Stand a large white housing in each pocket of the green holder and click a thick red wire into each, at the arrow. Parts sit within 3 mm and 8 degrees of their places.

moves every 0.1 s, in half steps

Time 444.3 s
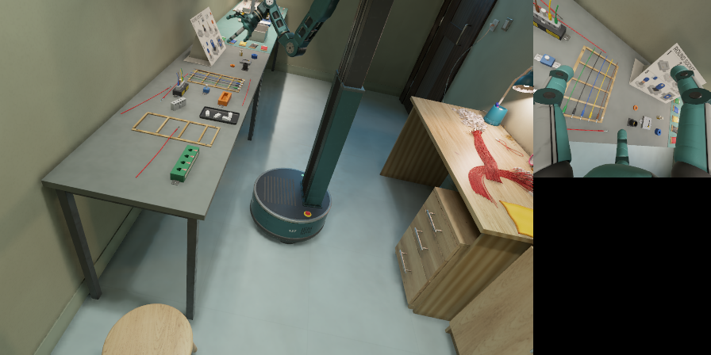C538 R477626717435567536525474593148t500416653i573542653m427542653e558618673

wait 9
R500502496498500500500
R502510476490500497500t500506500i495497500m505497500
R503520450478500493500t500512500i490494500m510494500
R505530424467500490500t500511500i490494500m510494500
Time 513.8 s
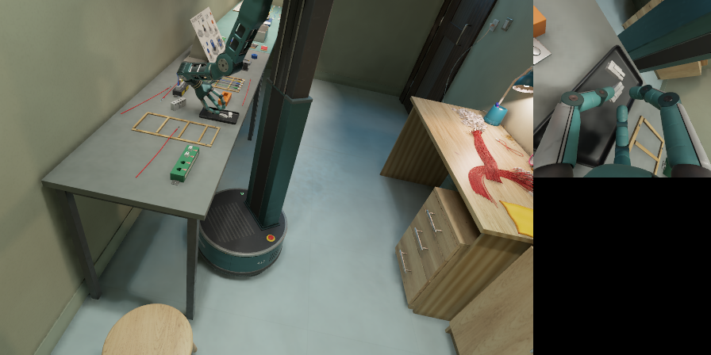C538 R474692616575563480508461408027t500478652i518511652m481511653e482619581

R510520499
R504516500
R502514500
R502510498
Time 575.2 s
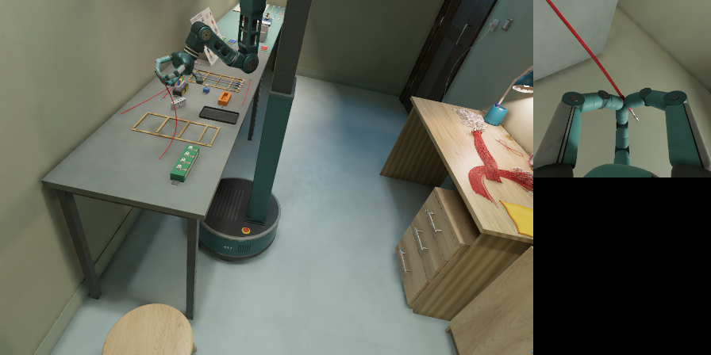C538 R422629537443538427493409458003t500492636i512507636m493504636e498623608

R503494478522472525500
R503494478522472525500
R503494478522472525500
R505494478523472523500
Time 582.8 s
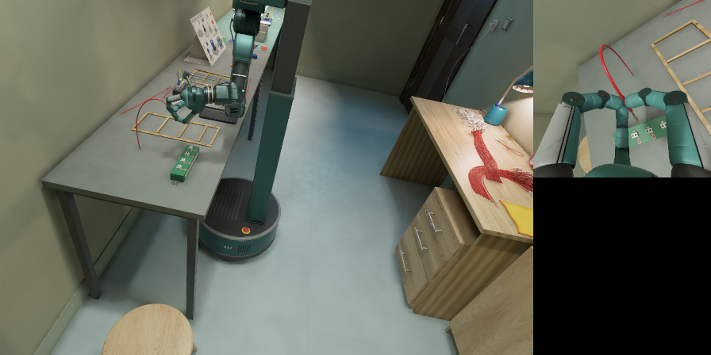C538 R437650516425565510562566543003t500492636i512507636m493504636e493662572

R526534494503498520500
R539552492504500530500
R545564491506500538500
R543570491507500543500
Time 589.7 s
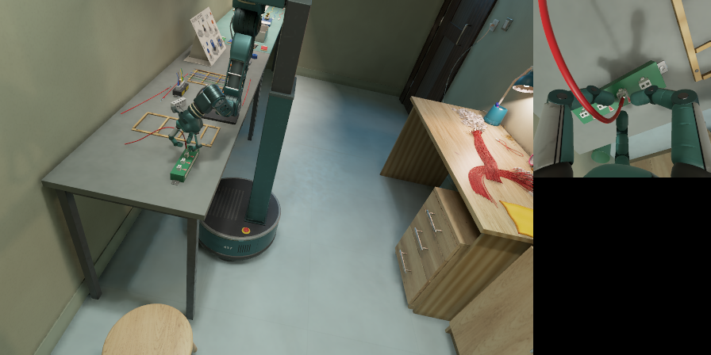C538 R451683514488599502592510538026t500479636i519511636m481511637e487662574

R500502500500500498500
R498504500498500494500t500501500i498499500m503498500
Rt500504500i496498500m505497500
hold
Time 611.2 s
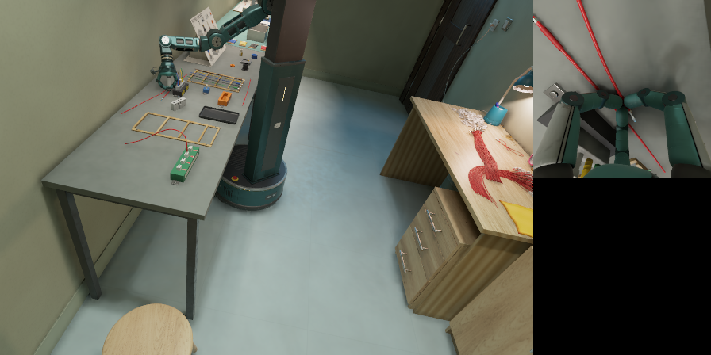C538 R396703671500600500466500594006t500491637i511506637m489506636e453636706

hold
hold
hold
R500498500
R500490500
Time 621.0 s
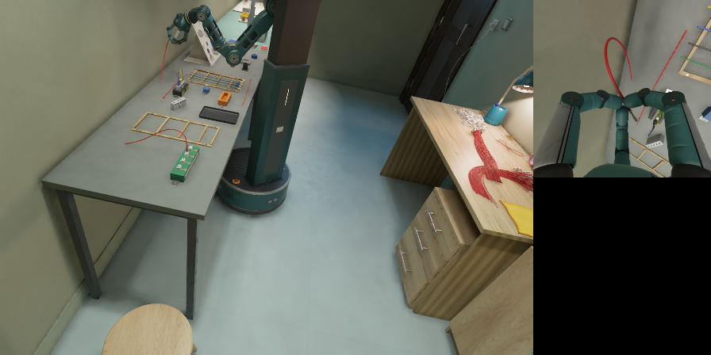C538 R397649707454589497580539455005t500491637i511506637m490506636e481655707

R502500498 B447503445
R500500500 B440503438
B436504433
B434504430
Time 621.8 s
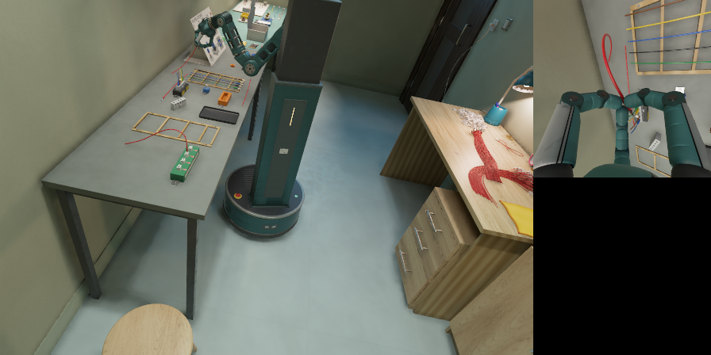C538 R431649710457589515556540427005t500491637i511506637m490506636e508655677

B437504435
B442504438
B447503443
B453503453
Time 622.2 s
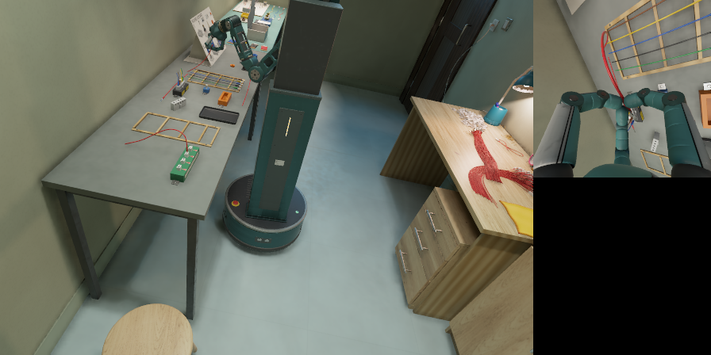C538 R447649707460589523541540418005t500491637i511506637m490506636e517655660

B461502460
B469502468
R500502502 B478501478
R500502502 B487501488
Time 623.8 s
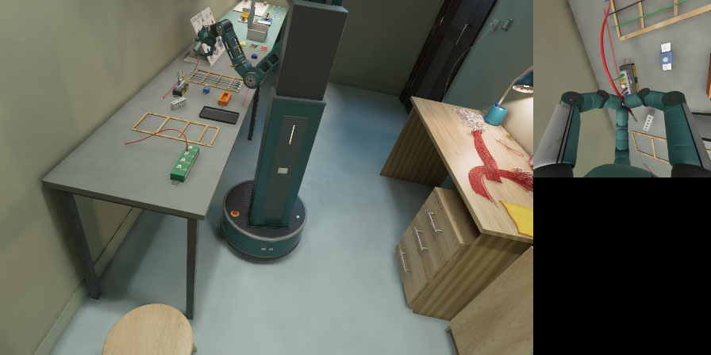C538 R433649674457589517553540425005t500491637i511506637m490506636e509655640

B504501568
R500498498 B504501572
B504501575
B504501578
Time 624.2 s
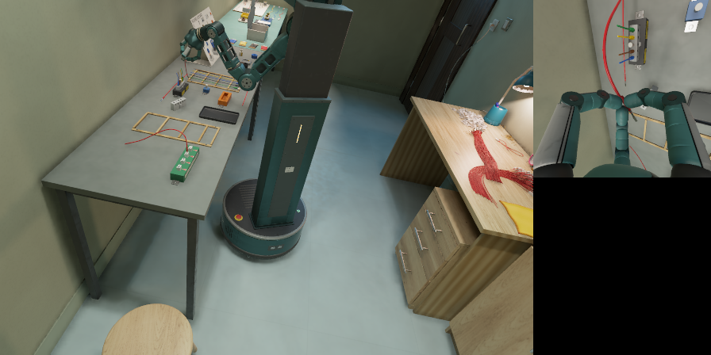C538 R421649648455589507568540439005t500491637i511506637m490506636e503655631

R500500500 B504501581
B505502583
B505502583
B504502583
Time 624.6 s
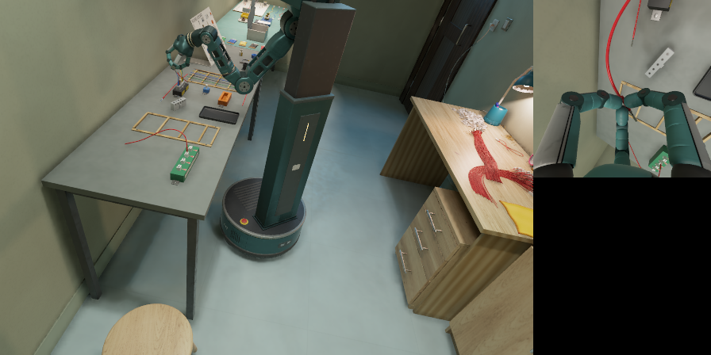C538 R414649615454589496581540458005t500491637i511506637m490506636e498655619

R500500500 B504502583
B504502583
B504502583
B504502581
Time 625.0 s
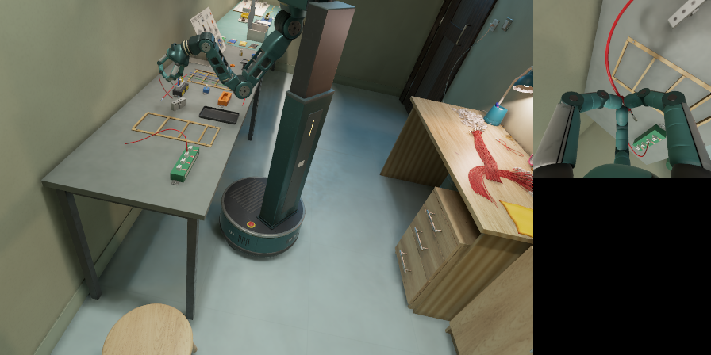C538 R417649581457589484590540480005t500491637i511506637m490506636e496655606

B504502578
B504502575
B503502572
B503502568
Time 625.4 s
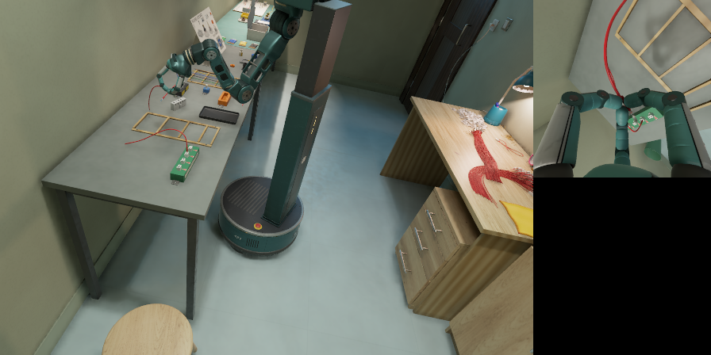C538 R424649555461589476592540498005t500491637i511506637m490506636e498655594

B502502565
B502502560
B502502556
B502502551
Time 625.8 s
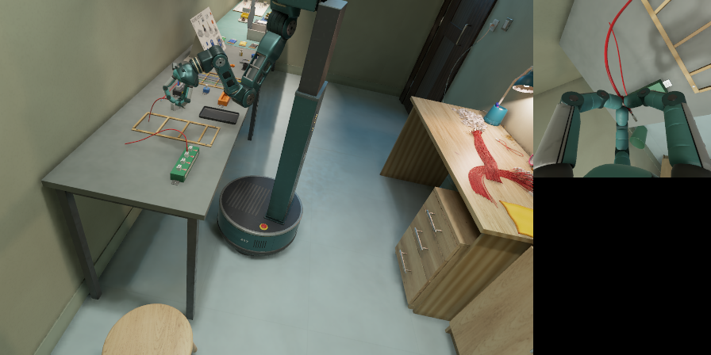C538 R438649530467589468590540518005t500491637i511506637m490506636e501655585

R498500502 B501502544
B501502539
B501502533
B500502526
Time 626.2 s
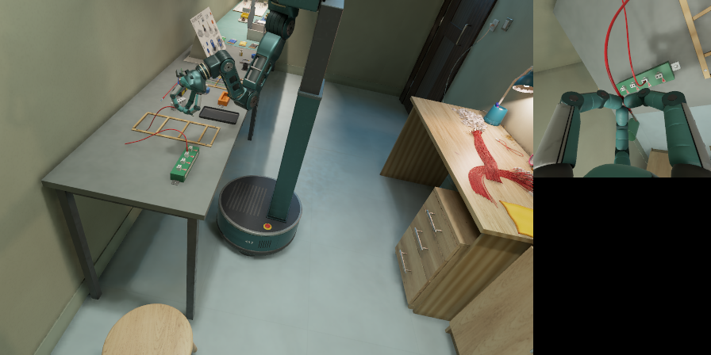C538 R447649518471589464587540528005t500491637i511506637m490506636e503655580

B500503519
R500500502 B500503513
hold
R498500502
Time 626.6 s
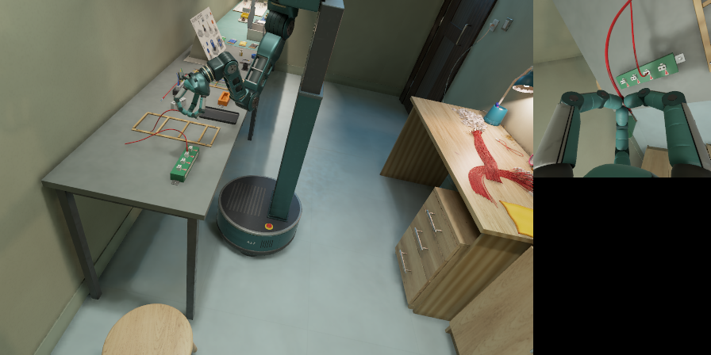C538 R451649514473589463586540532005t500491637i511506637m490506636e505655578

hold
hold
hold
R496500504506502506500 B500500500
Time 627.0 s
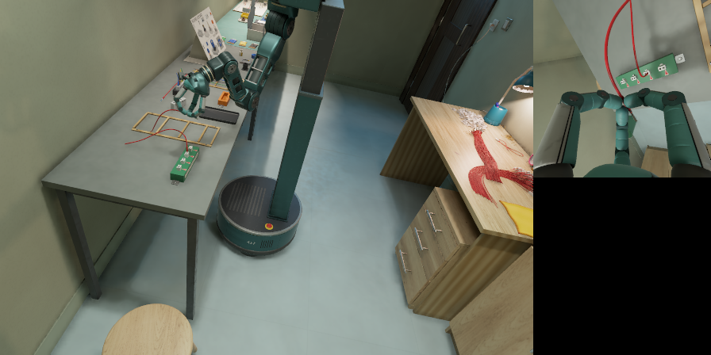C538 R451649515472589464586540532005t500491637i511506637m490506636e505655579

R489500509513504515500
R485500515519506523500
R483502519522508529500
R481502521524510532500
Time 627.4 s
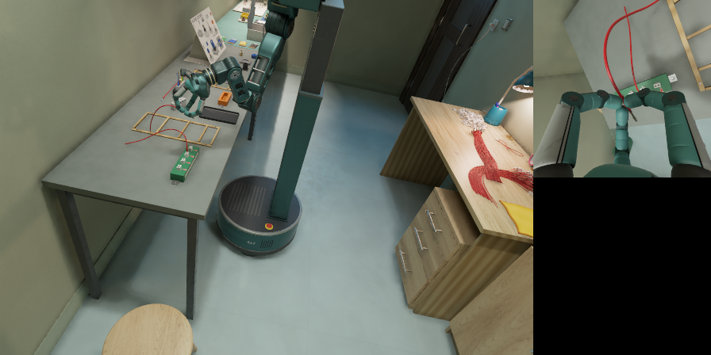C538 R447650518455586478579550534005t500491637i511506637m490506636e508655578

R481502521526510532500
R481502521526508532500
R479502521526508532500
R481504519524510532500
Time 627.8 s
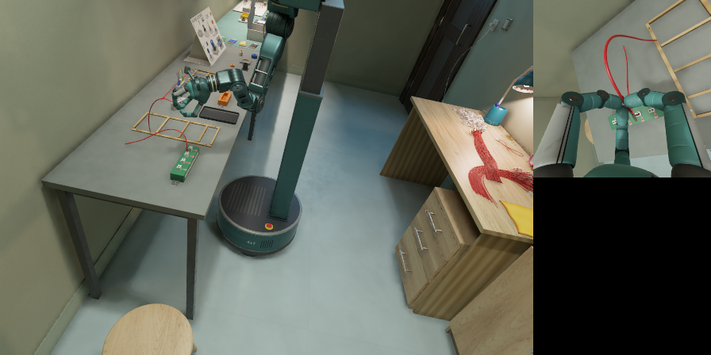C538 R442650524434575498569561540005t500491637i511506637m490506636e512657579

R485510517522508531500
R501526512518506533500
R518542503514506537500
R532556496509504541500
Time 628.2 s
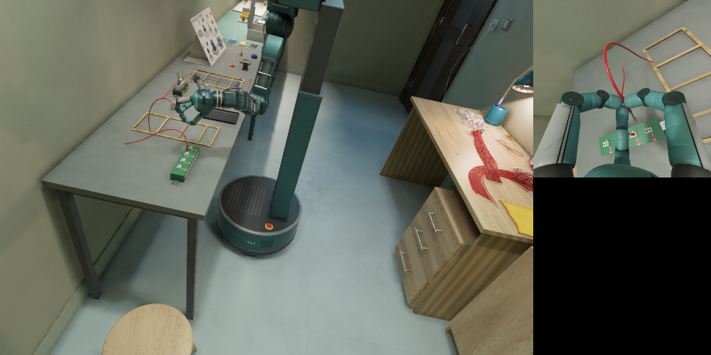C538 R442656526417555511554571545005t500491637i511506637m490506636e518661585

R541564493507500541500
R539566492505500540500
R532562494505500540500
R524560496505500540500
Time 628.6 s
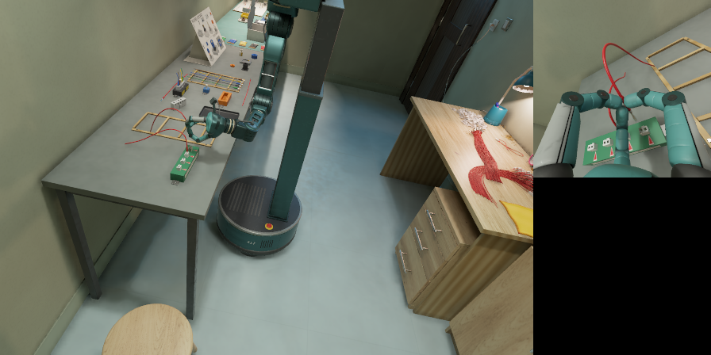C538 R450669524405527512530582549005t500491637i511506637m490506636e523664590

R514554497504500538500
R506542496502500528500
R502530498503500518500
R502520500501500508500
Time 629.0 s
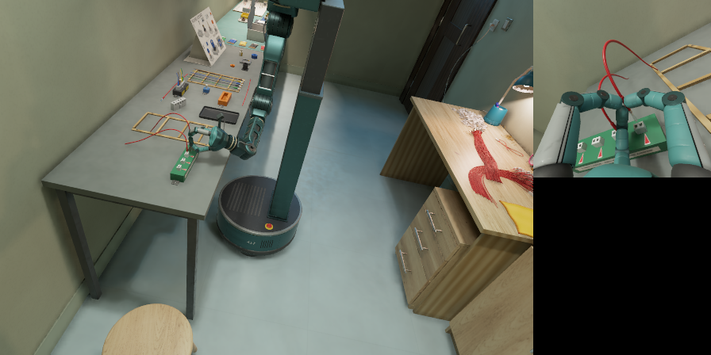C538 R452677524401508513513585551005t500491637i511506637m490506636e523662585

R500514502
hold
R500502500
hold
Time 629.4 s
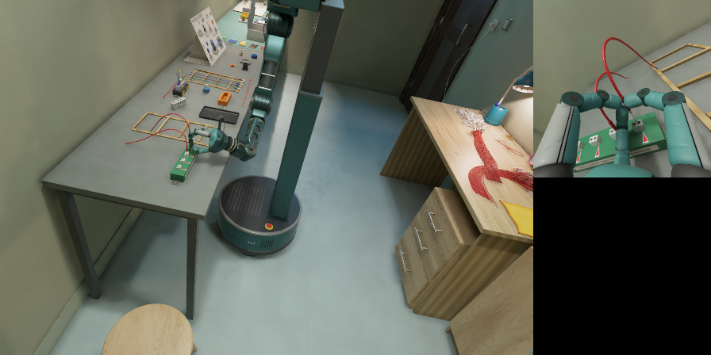C538 R452678524401508513513585551005t500491637i511506637m490506636e522661584

R500500500
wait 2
R498502502
R498504502
R498504500
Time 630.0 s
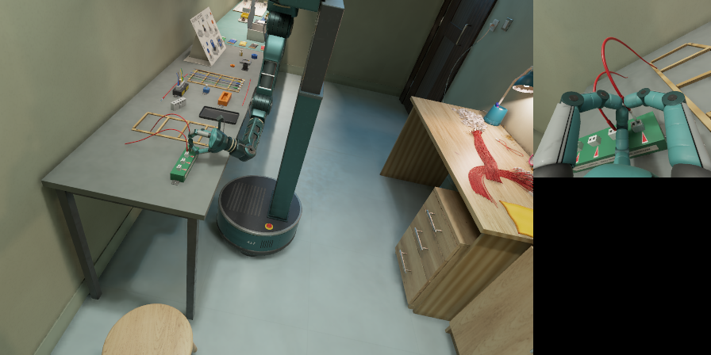C538 R451679524401508513514585551005t500491637i511506637m490506636e522661584

R498502500500500498500
hold
hold
hold
hold
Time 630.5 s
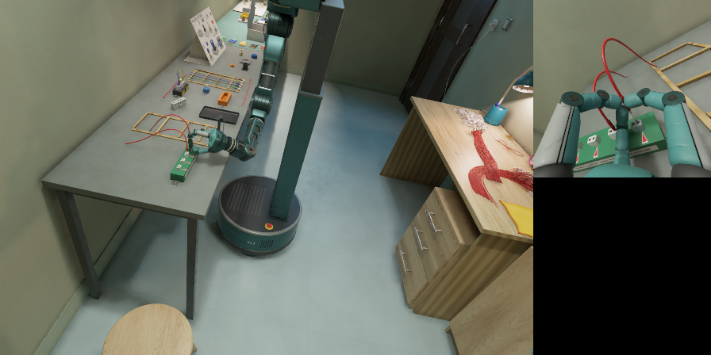C538 R451679524401509513514585551005t500491637i511506637m490506636e522661584

R500504500
R500506500
R500506500
R500508500
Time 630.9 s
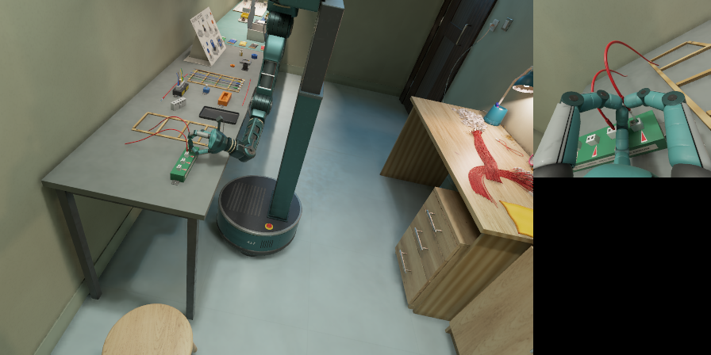C538 R451680524401509513514585551005t500491637i511506637m490506636e522661584

R500508500
R500508500
R500506500
hold
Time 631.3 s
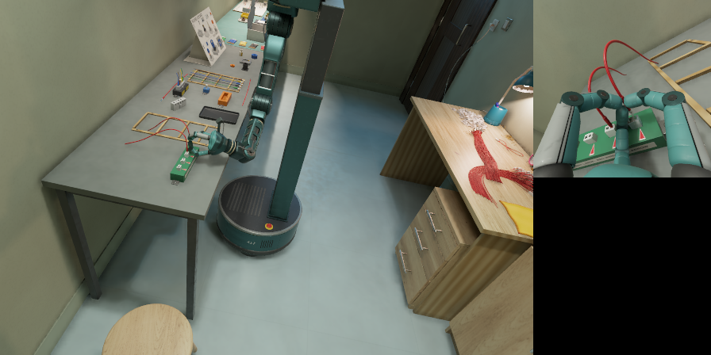C538 R451682524401509512514585551005t500491637i511506637m490506636e522660583

hold
hold
Rt500502498i495497497m503498498
Rt500496499i500500498m498501499
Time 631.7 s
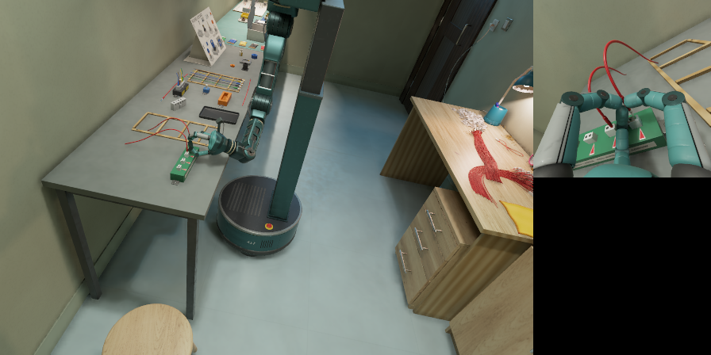C538 R451682524401509512514585551005t500491637i511506637m490506636e522660583

Rt500490500i506503500m493504500
Rt500488500i508504500m491505500
Rm491505501
Rm491505502
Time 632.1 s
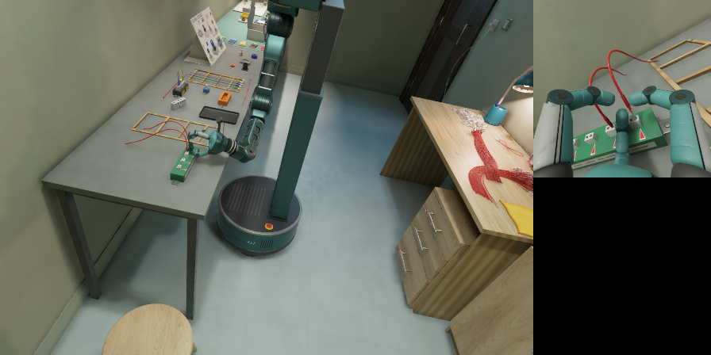C538 R451681524401509512514585550022t500479636i518510637m486508635e522660583

R498506500t500499500m492505502
R498506500502500502500m492505502
R496506500500500496500m492505503
R496504502499502484500m492505503
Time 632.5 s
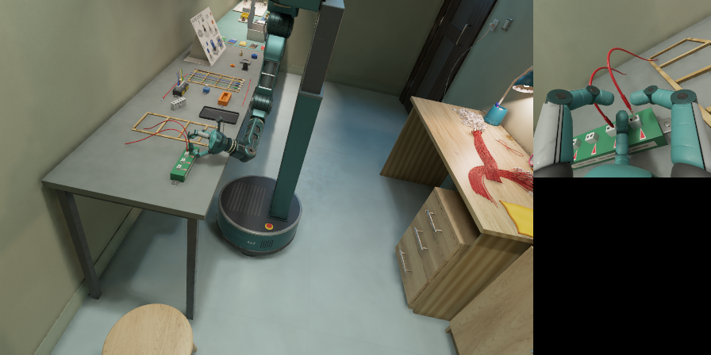C538 R451681524402513512517585550025t500478636i518511637m482510635e522661583

R496500502496502470500
R498496502495502460500m494503502
R498490502493502453500m498501501
R498492502491502451500m503498500
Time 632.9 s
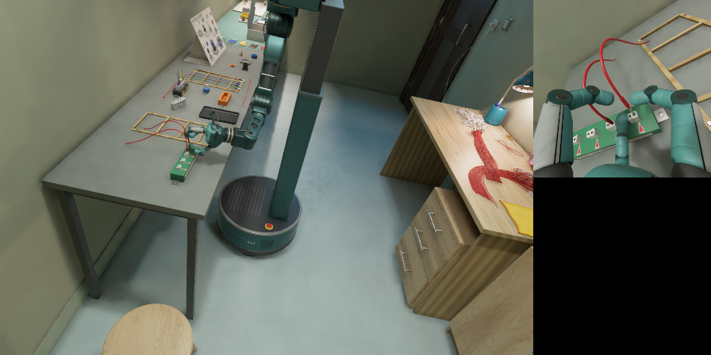C538 R451682524409539513541579546030t500478636i519511637m476514638e523663589

R498494502491502451500m505497499
R498498502493500449500
R498500500493500449500
R498500500493500449500
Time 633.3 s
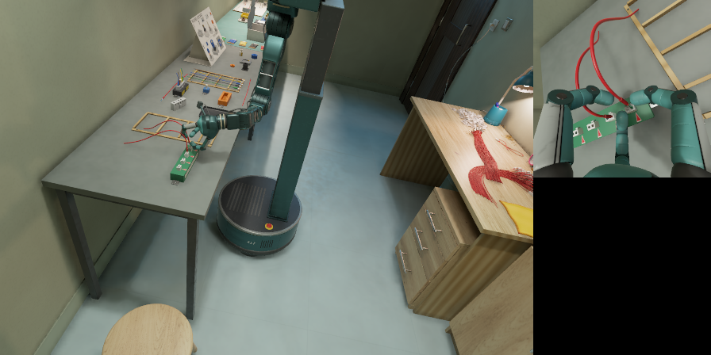C538 R451682525433574510570558541027t500478636i519511637m481511637e521663589

R500500502493500449500
R500500502493500449500
R500502500493500449500
R500502500493500449500
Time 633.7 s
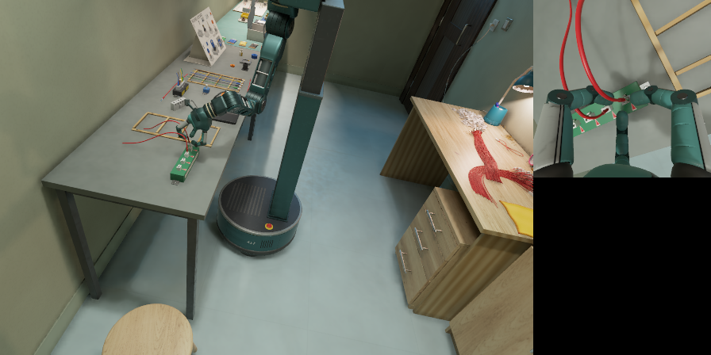C538 R452683525465594506587530539026t500479636i519511637m481511637e514660584

R500502500493500455500
R500500500494500466500
R500500502497500478500
R500500502499500490500
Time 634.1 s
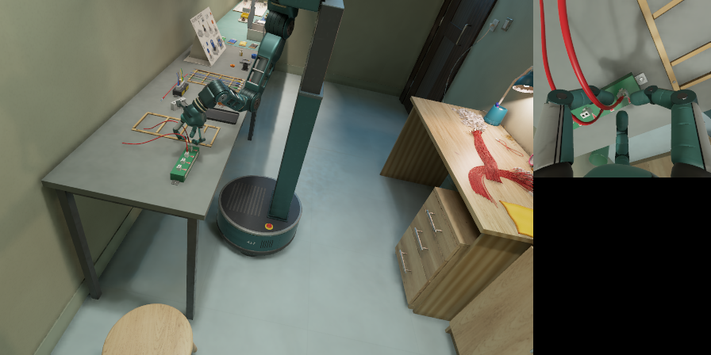C538 R452683525487599502592511538026t500479636i519511637m481511637e507657581

hold
hold
hold
R494504500498500494500
R490506501497500488500t500502500i497498500m503498500
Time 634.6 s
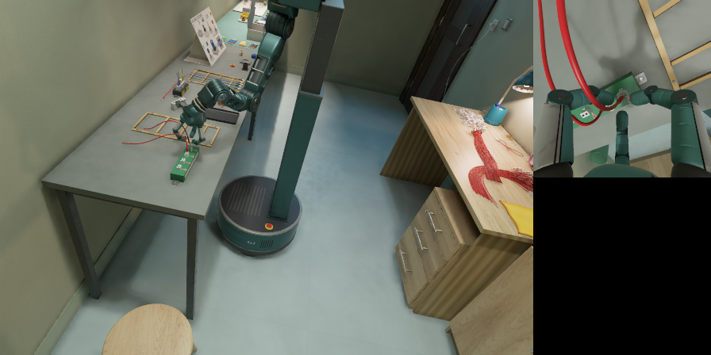C538 R452683525489599502592510538026t500479636i519511637m481511637e506656581

R492504501497500492500t500504500i495497500m505497500
Rt500504500
Rt500504500i495497500m505497500
Rt500504500i495497500m505497500
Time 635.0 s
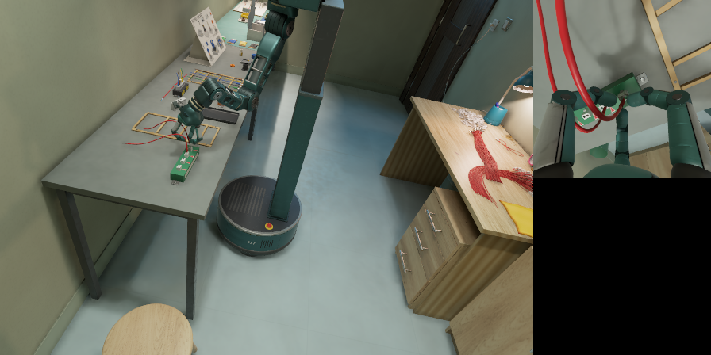C538 R451684525493600500592507538017t500482636i514508637m485508637e505656581

Rt500504500i495497500m505497500
Rt500504500i495497500m505497500
Rt500504500i495497500m505497500
Rt500505500i495497500m505497500
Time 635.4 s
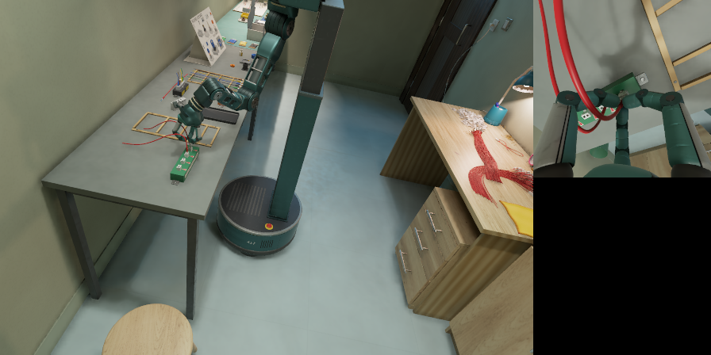C538 R451684525492600500592507538004t500487637i508505637m492505637e505656581

Rt500500499i499499499m501499499
R500500500t500508494i488493490m511493490
Rt500516488i479488480m521488480
Rt500521483i474485472m526485472
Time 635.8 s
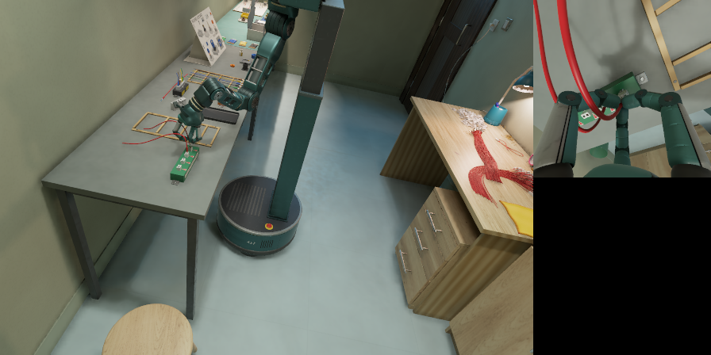C538 R451684525493600500592507538002t500489636i508504637m493504636e505656581

hold
hold
R498500498500500506500i474485471m525486474
R502502498501500510500
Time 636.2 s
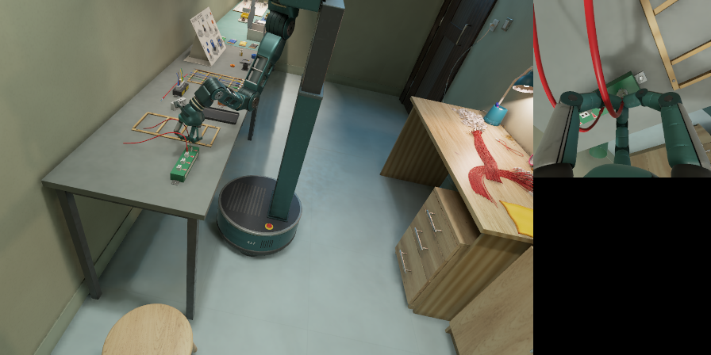C538 R452684525492600500592508538000t500491636i509505639m495503635e505656581

R506504496503500512500
R506508496503500512500
R504510496501500512500
R502514496499500510500
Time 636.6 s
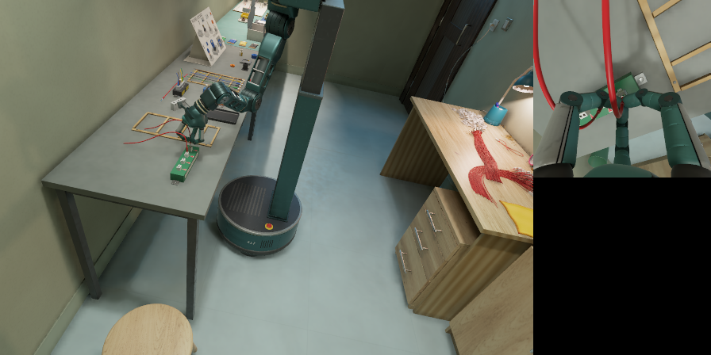C538 R453684525483599503591514538000t500491636i509505639m495503635e509658582

R500516498499500508500
R500514498500500506500
R500514496
R498514496
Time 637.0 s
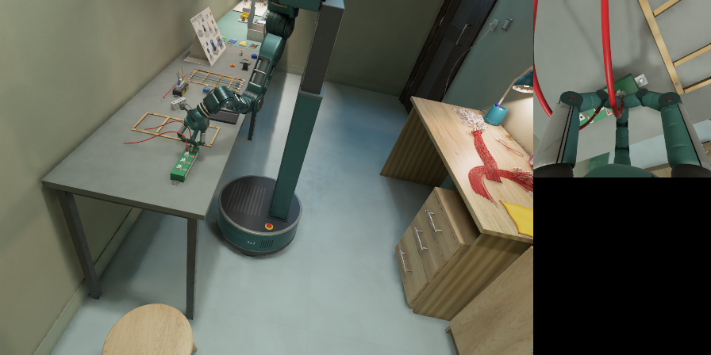C538 R454687525480598503591518538000t500491636i509505639m495503635e510659583

R496512498
R496512498
R496512498
R498512498
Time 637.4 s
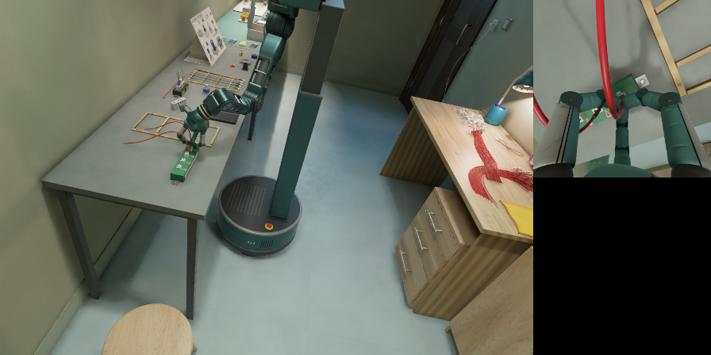C538 R454688525479598503591518538000t500491636i509505639m495503635e510659584

R498512498
hold
hold
hold
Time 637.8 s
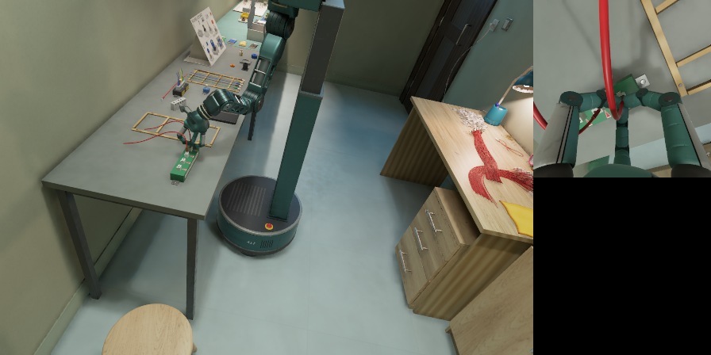C538 R454689525479598503591518538000t500491636i509505639m495503635e511659584

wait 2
R498506498
R498502498t500514488i477487478m518489482
Rt500505497i491495494m507496495
Rt500499500i500500501m500500501
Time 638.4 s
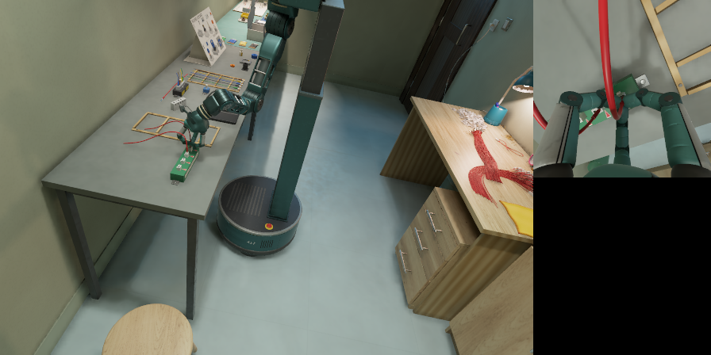C538 R454689525479598503591518538000t500490636i509505639m495503635e511659584

Rt500498500i501500500m499501500
Rt500498500i502501500m498501500
R498504500t500498499i502501499m497502499
Rt500495500i506503499m493504500
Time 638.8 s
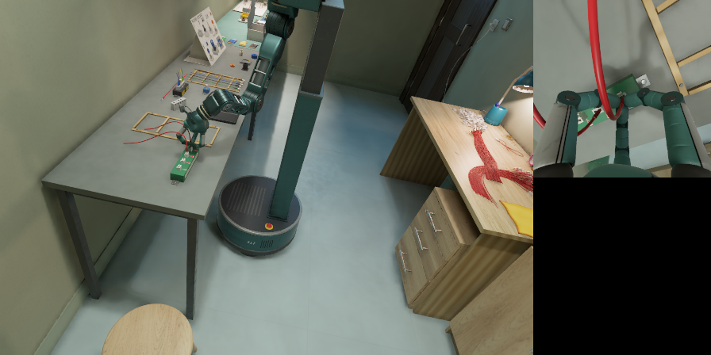C538 R453689524479598503591518538005t500488636i511506639m494504635e511659584

Rt500489500i510506498m489506501
Rm489506501
Rt500495500i505503499
Ri501501499
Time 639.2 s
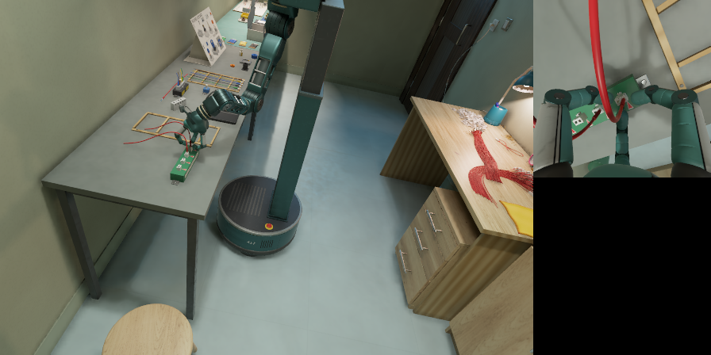C538 R453689525479598503591518538027t500477636i520511637m482510636e511659584

hold
R502498500
R512494497500500504500
R525488492501500508500
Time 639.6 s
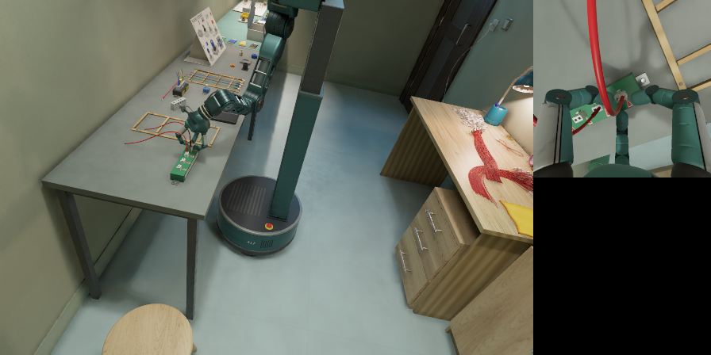C538 R455688524477597503590520538028t500478636i520511636m481511636e511659584

R541480491503500520500
R551474491504500530500
R547478493504500528500
R534484496503500522500
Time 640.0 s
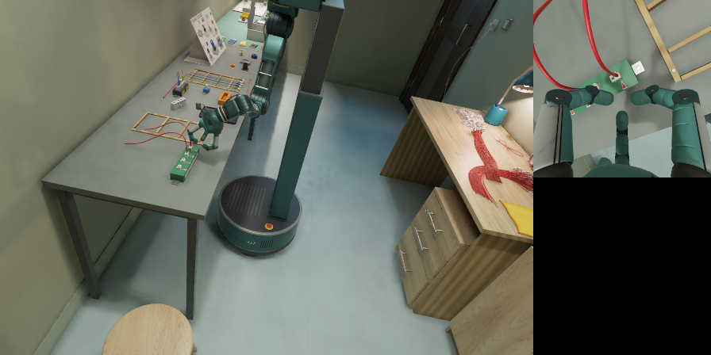C538 R464683522459591505585536539028t500478636i520511636m481511636e519661585

R516492499501500512500
hold
hold
hold
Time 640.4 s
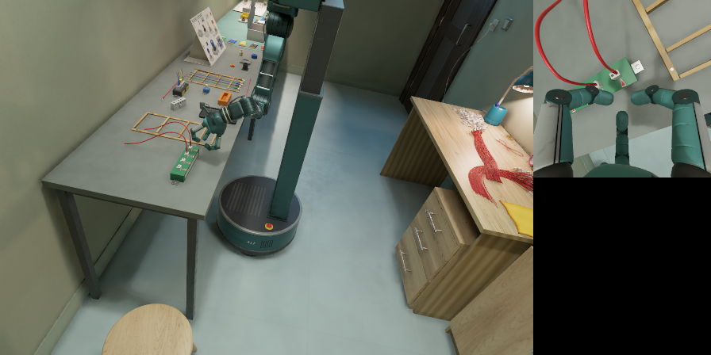C538 R465683522456590506584538539028t500478636i520511636m481511636e521662586

R498472502496504498500t500501500
R494442506492508495500i499499500
R489414511488510495500
R487396515486514493500
